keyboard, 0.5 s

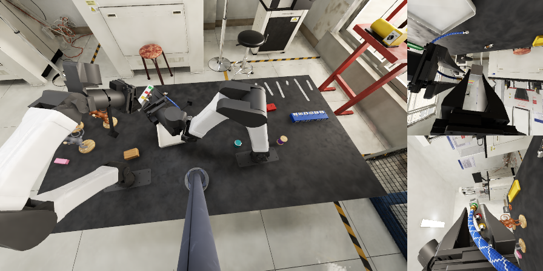R -198 427 421, -68 -13 72, -8 99 11, 35. L -270 435 360, 33 63 70, -87 -7 48, 21. Camera 625, 0 89 46, 100 0 0

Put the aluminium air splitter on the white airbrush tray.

R> d1 r3 s2 i7 e1 l4 L> x10
